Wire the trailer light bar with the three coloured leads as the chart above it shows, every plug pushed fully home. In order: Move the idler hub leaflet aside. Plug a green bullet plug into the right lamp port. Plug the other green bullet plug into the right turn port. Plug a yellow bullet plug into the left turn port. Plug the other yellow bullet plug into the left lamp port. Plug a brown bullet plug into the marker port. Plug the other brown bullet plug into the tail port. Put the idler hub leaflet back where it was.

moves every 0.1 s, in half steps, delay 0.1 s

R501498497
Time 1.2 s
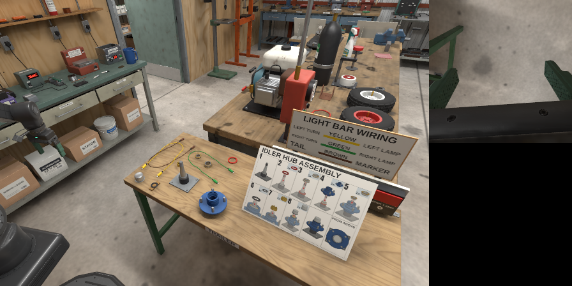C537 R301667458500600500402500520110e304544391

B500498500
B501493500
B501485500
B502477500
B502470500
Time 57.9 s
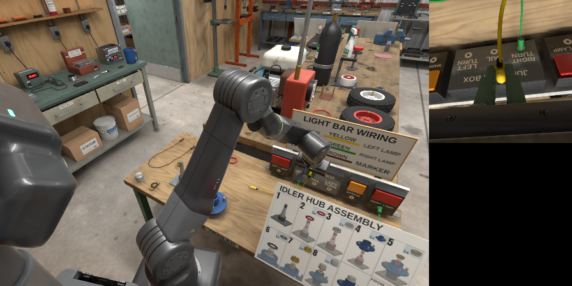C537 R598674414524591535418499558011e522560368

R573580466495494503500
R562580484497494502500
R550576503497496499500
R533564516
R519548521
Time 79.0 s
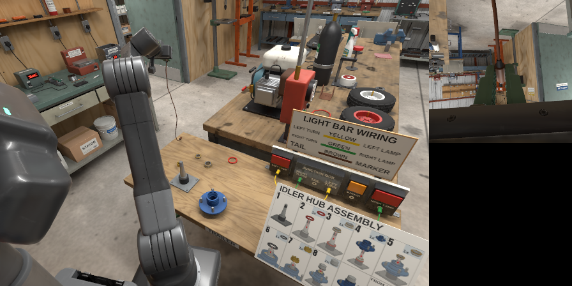C537 R443573524510549587401500511011e448549383

R540362476522492498500
R556378453515500498500
R575410427506508499500
R589442407497516502500
R598474395489522502500
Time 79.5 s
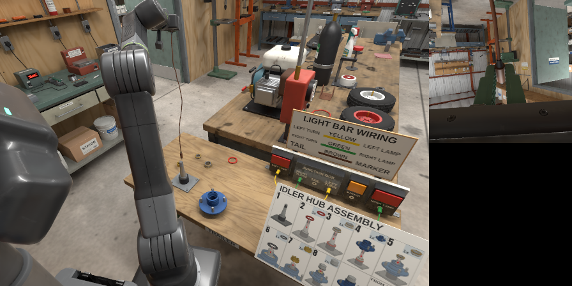C537 R457546513510539591401500511011e454543372

R601496388485526502500
R603512387481530504500
R605522386481532507500
R604530389481534507500
R604542394481534507500
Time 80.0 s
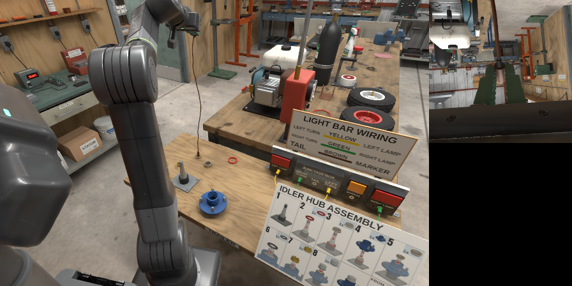C537 R487548481532553578408499538011e462535346

R599564404482532509500
R593586414483528510500
R584604429483524510500
R576616441483520510500
R573622447485516509500
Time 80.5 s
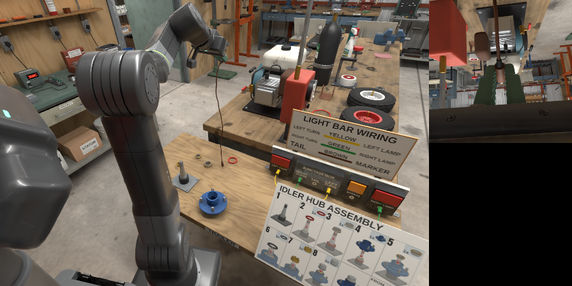C537 R509568462543566562418499557011e464534337

R574620449486512508500
R579614448487508510500
R583608448489506509500
R589602447491504508500
R593598445491504508500
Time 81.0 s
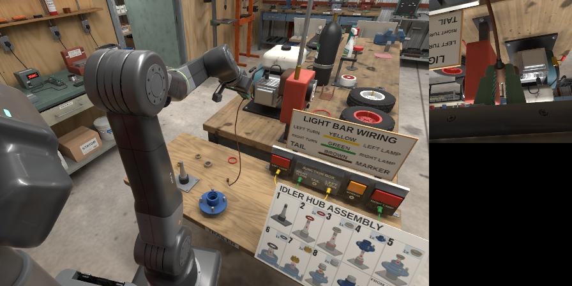C537 R531599448541576550423500564011e466534338

R596592443490502506500
R599590443491502505500
R599590443492502507500
R599588443492500507500
R599586443491500505500
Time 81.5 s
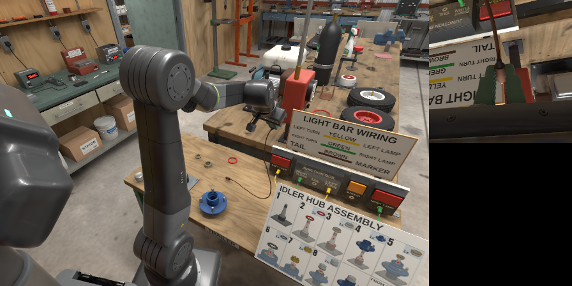C537 R557624434536582544424499565011e475536348

R599588443491500505500
R597588444491498505500
R600586445493496504500
R599586443493496504500
R599586443493496504500
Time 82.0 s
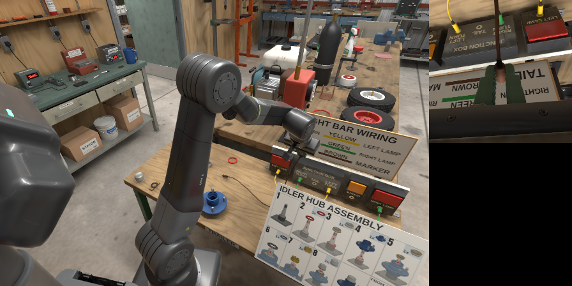C537 R585648419531587539422500563011e497543359

R597584444493494504500
R599584443493494504500
R599584443493494504500
R597584444493492504500
R595584445495492503500
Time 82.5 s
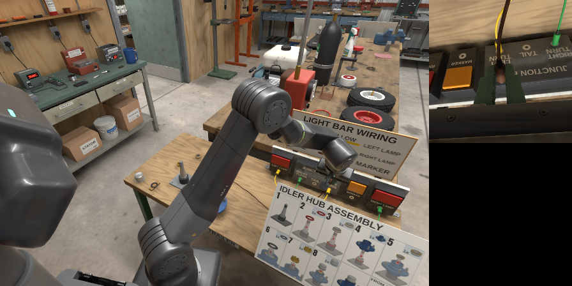C537 R612672405524591534419500558011e524559363

R592584452495494503500
R580584471495494503500
R563580493
R542568512
R526552520499500498500
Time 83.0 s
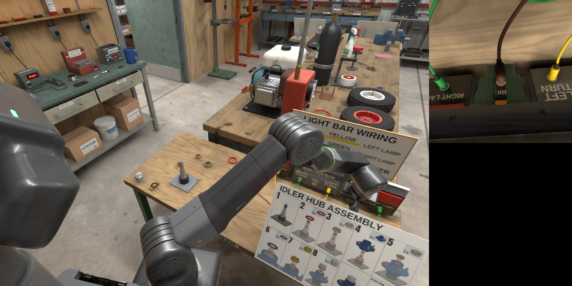C537 R635696398520593532416499554011e549587365

R509528515
R500508504
hold
hold
hold
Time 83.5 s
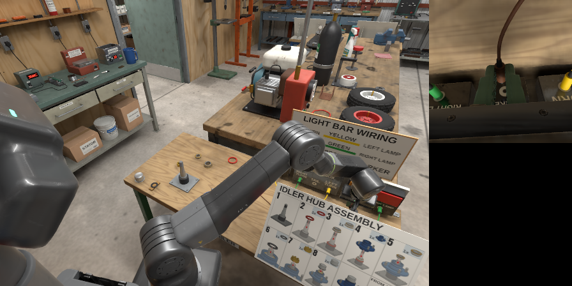C537 R636700400520593532416500554011e551590366

hold
R497496499
R496496500
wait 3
R505498513
R512498528
R513500530
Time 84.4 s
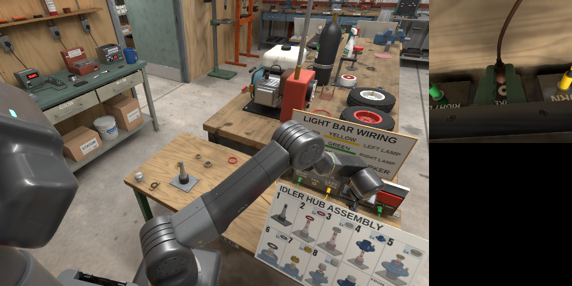C537 R637700402520593532416500554011e551592368

R511498522
R508498514
R505498513
R508498514503500498500
R509500515
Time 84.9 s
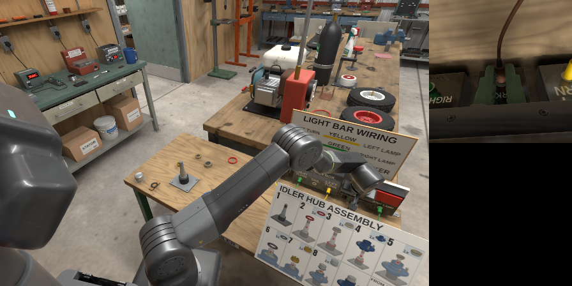C537 R639700406519593531416500554011e552595370

R508500514504500495500
R506500510502500496500
hold
hold
R500498504
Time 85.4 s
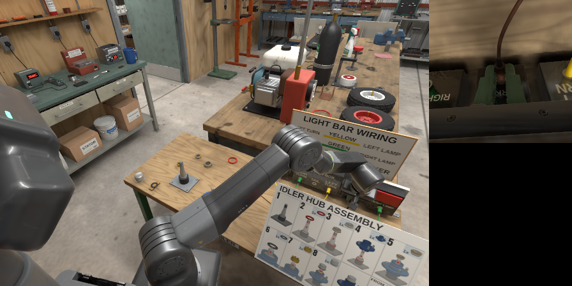C537 R640701407520593532416500554011e552596370

R497496499500500500500
R496496498
R495496496
hold
hold
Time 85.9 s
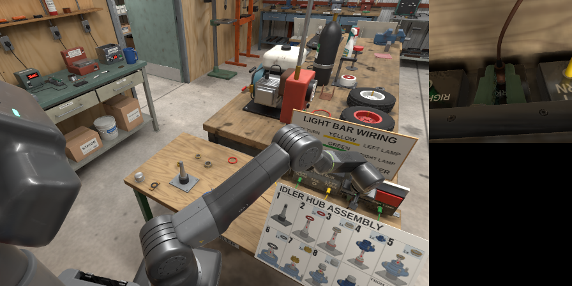C537 R640701407520593532416500554011e552595370

R496496498500500500519
hold
hold
hold
hold
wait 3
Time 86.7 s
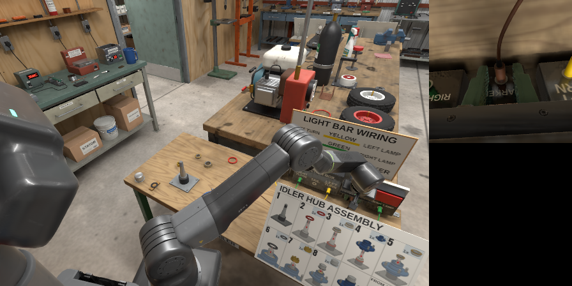C537 R640700407520593532416500554030e552595370

R480478491500496500500
R461460486500488500500
R433454493502478499500
R408466510500470500500
R396474525500466500500
R393482531500462500500
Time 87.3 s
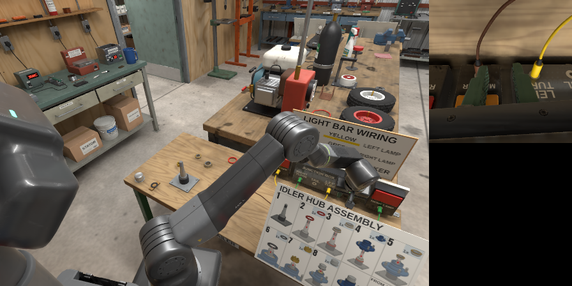C537 R624692407515593535408500538030e542579368

R393490536500462500500
R393494538498462501500
R395496539498462501500
R395496539501464502500
R395496539501464502500
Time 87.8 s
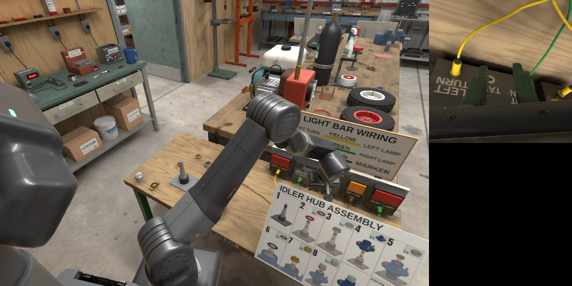C537 R599690416503593537400501508030e533571372

R395496539500462500500
R396496536500462500500
R396496536501464502500
R396496536501464502500
R396496536500462500500
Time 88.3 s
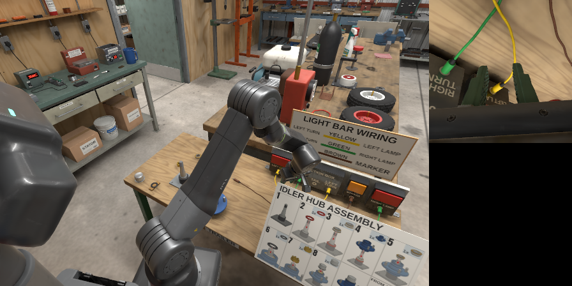C537 R571690426490593537404500474030e522565377

R396496536500462500500
R397498538500464500500
R400500536498466501500
R402502535499466503500
R406508533501466502500
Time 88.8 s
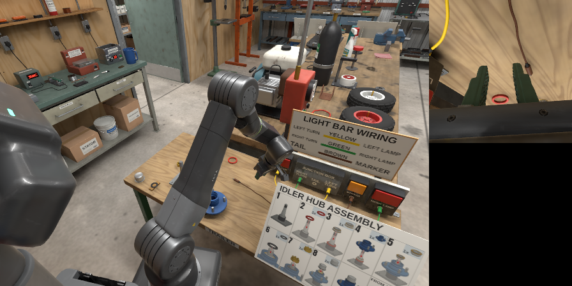C537 R544690436479593531418500443030e510561384

R415516532502470499500
R440528524500478500500
R467536515500488500500
R488526507
hold
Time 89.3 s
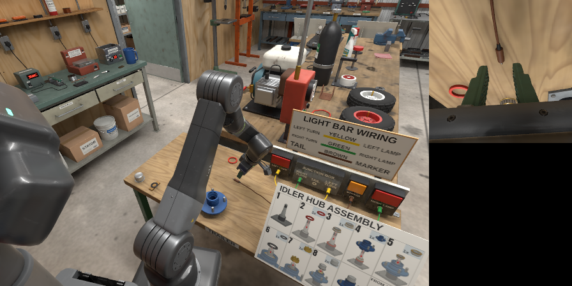C537 R525697444472593525433500425030e503565394

hold
R499498498
hold
hold
R499500498
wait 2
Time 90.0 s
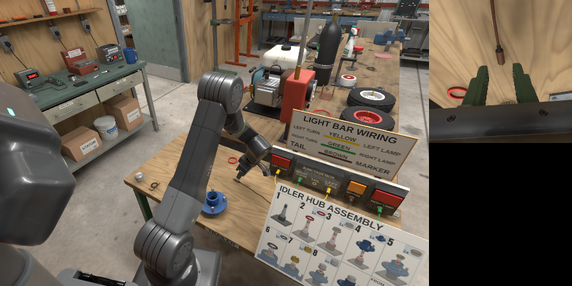C537 R525697444472593525433500426030e503565394

hold
R493516504500496500494
R487534510500494500500
R485546514500494500500
R484546512
R485538509
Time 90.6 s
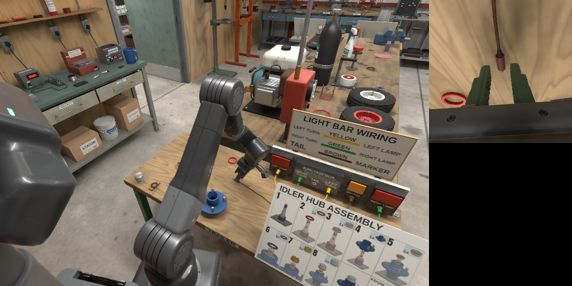C537 R523705446471593524436500423024e504571400

R488528507
hold
R497502499
R499498498
R499500498500500500476
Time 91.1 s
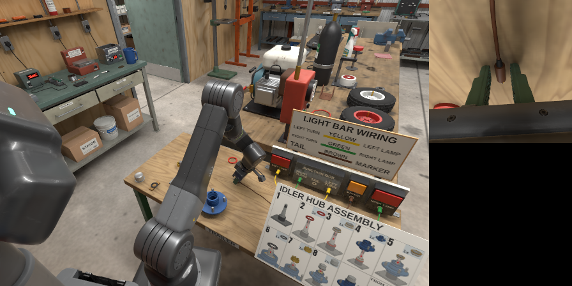C537 R521710448471593524436500423024e505574402

hold
hold
hold
hold
hold
hold
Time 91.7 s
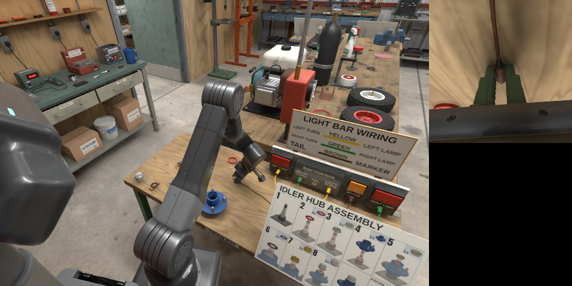C537 R521710448471593524436500423011e505574402

hold
R499472498500502500500
R503442498500506500500
R516418488500514500500
R531412477500524500500
R549418466500532500500
R565434457500538500500
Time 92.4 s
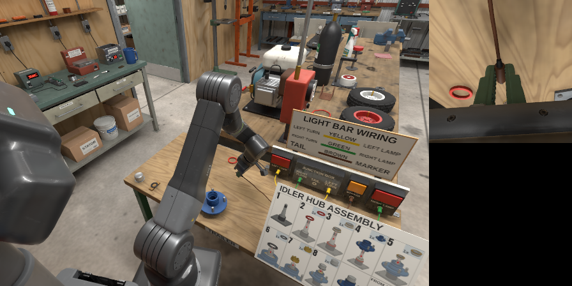C537 R526693445475593528426500433011e502561389

R579452448500544500500
R586464444500546500500
R587474443500546500500
R591480446499546498500
R594486446499546498500
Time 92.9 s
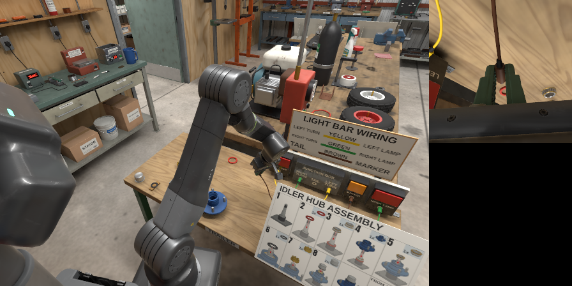C537 R546683432486592535407499464011e506555378

R595490448499546498500
R598496449499546498500
R598502453500548500500
R599510459500548500500
R601520466499548498500
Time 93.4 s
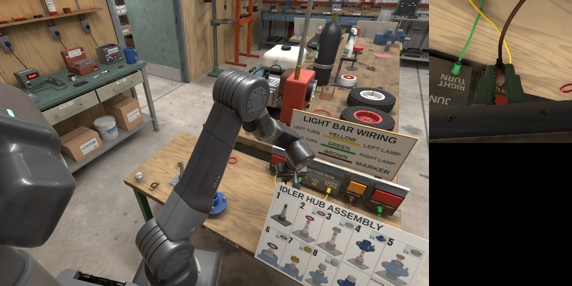C537 R575682418503593537401499511011e518558370

R595534480499548498500
R589548496499544498500
R572556511499536498500
R556558523501528497500
R536550530501518497500
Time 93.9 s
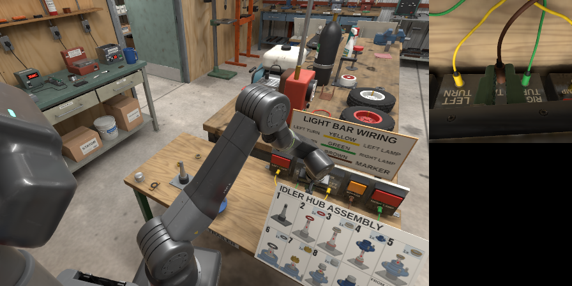C537 R598692416516593533411499546011e529568374

R521540527500508500500
R508522516500504500500
hold
hold
hold
